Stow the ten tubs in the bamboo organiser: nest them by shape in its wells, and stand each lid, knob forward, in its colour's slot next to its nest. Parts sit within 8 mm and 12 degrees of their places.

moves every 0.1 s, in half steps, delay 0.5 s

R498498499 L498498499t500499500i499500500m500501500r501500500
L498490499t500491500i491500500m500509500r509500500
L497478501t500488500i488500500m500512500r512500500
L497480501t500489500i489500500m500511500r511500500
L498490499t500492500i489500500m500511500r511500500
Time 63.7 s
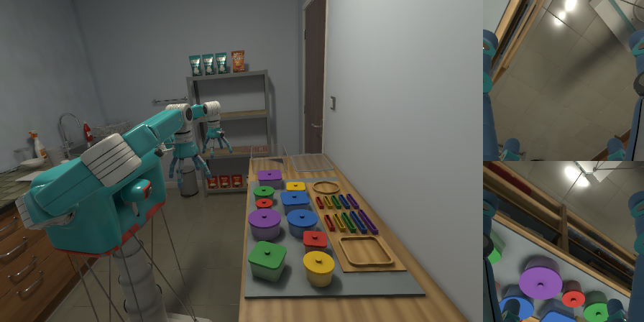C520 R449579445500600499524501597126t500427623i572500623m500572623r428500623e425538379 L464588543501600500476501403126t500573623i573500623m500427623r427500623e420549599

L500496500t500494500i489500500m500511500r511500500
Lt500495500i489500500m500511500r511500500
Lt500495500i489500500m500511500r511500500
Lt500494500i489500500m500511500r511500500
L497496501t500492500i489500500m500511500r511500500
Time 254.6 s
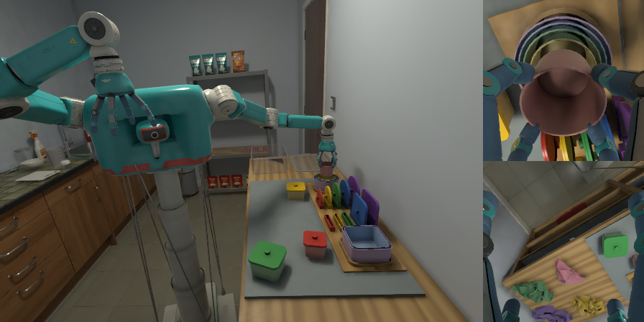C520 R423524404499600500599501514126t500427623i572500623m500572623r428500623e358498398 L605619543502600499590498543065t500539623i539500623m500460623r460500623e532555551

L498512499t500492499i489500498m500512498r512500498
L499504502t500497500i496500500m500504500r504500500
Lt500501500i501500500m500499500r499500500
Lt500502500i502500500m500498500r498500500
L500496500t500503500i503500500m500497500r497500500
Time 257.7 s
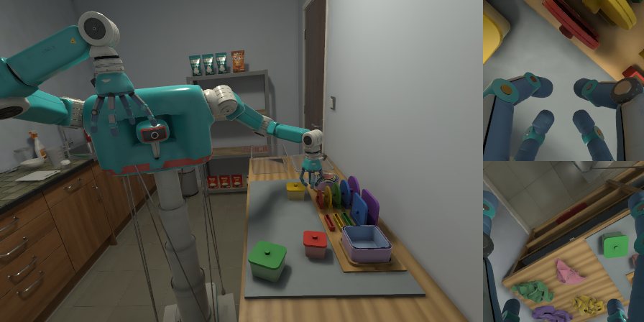C520 R423524403499600500599501514126t500427623i572500623m500572623r428500623e358498398 L570623494499600499598501481026t500520622i520500622m500480622r480500622e524564552

L439502415499534502500t500501500e524526436
L441502416499534502500r499500500e524526430
L441502416499532502500e520526424
L439504415499532502500e515526420
L440504418499532502500e510524416
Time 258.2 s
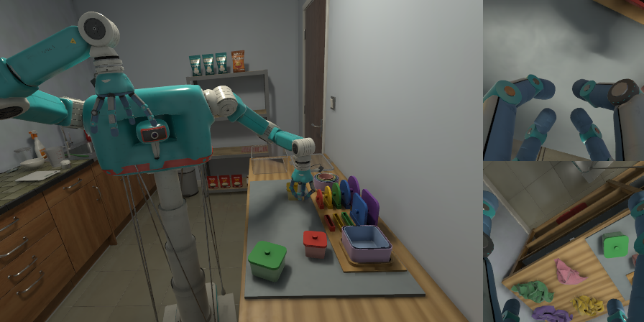C520 R423524403499600500599501514126t500427623i572500623m500572623r428500623e358498398 L553624471498600499588502452026t500520623i520500623m500481623r481500623e530570540

L440504418499532502500e505524412
L439504417499532502500e502520408
L439504415499532502500e510504405
L439506415499532502500e505500403
L442506419499532502500e490508407
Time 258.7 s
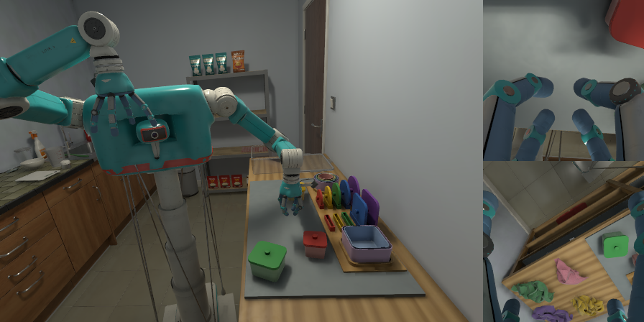C520 R423524403499600500599501514126t500427623i572500623m500572623r428500623e358498398 L536626447497600500568502427028t500521623i521500623m500480623r479500623e536577520

L449508430497528501500
L461508448498522499500
L479506472500512500500
L492500493
hold
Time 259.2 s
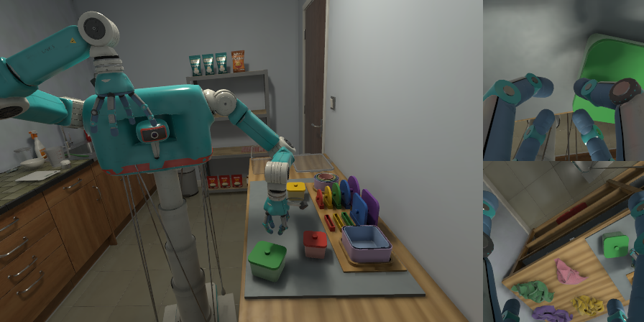C520 R423524403499600500599501514126t500427623i572500623m500572623r428500623e358498398 L519627424496600502543503410028t500521623i521500623m500479623r479500623e537580494

hold
L501514498497500501500
L501530496497500503500t500496500i495500500m500504500r505500500
L503534499t500490500m500510500
L502526501t500495500i494500500m500505500r506500500
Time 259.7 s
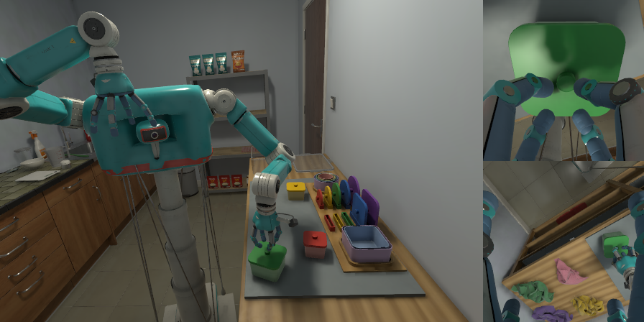C520 R423524403499600500599501514126t500427623i572500623m500572623r428500623e358498398 L511630412496600502527503404028t500521623i521500623m500479623r479500623e534582480

L499512502t500495500i494500500m500505500r506500500
L499502502t500500499i494500500m500501500r506500500
L499502502t500488494i485500492m500517491r515500491
L499502502t500478486i472500480m500531478r528500479
L499496502t500474482i466500472m500536471r534500471
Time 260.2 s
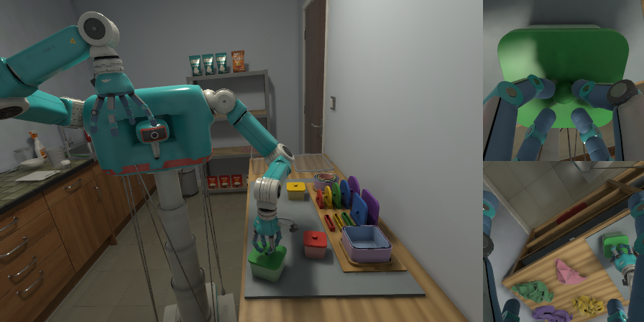C520 R423524403499600500599501514126t500427623i572500623m500572623r428500623e358498398 L511635411495600501527502404021t500517623i518500624m500482623r482500624e533583481

L503484503498498499500t500476483i468500474m500534472r532500473
L518466514497496492500t500475482i467500473m500535471r533500472
L537456526496496483500i466500472m500536470r533500472e521486528
L556462538493494474500t500474481i466500471m500536469r534500471e526482543
L570472545491490468500e530478553
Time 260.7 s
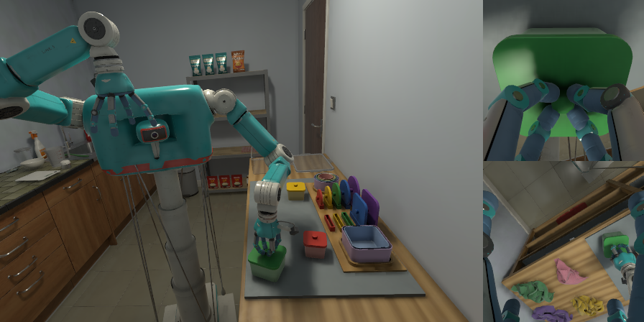C520 R423524403499600500599501514126t500427623i572500623m500572623r428500623e358498398 L511637411495600501527502404014t500513623i514500623m500486623r487500623e532583481

L574476547490490466500e531474556
L575480545490490466500e528472554
L575482545490490466500e524470553
L576482548491490464500e520470553
L576482548491490464500e518470552
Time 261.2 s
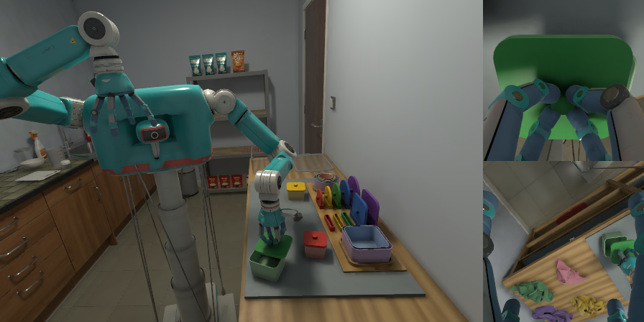C520 R423524403499600500599501514126t500427623i572500623m500572623r428500623e358498398 L519629416507600497531495405012t500512622i513500622m500487622r487500622e537580487

L575484545490492466500e515472549
L575486545490492466500
L575488545490490466500
L575496545490490466500
L575504545490490466500
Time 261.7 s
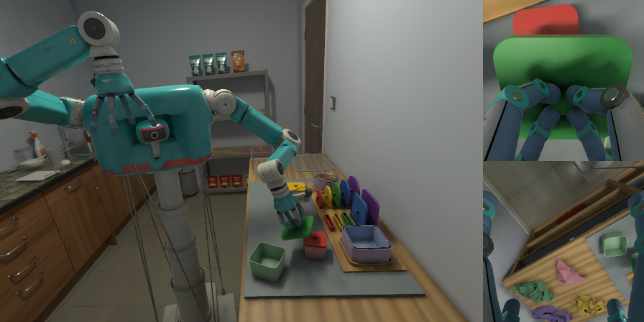C520 R423524403499600500599501514126t500427623i572500623m500572623r428500623e358498398 L540624428539591490535475410012t500512622i513500622m500487622r487500622e544572502

L575510545493490465500
L575514545493490465500e487504527
L575518545490492466500
L575518545490492466500
L575518545490490466500
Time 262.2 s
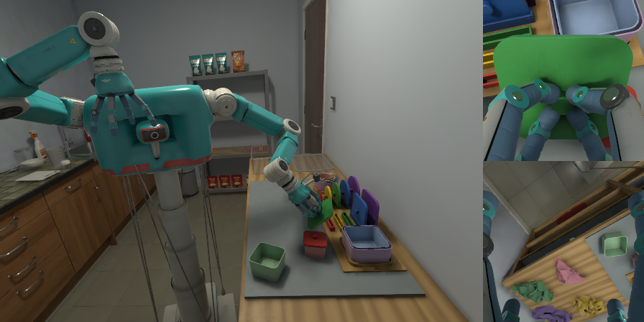C520 R423524403499600500599501514126t500427623i572500623m500572623r428500623e358498398 L562621440567573487532456416012t500512622i513500622m500487622r487500622e547565515

L572520542490492466500
L559528535492494471500
L542534525495496481500
L521520513497498490500
L505506504
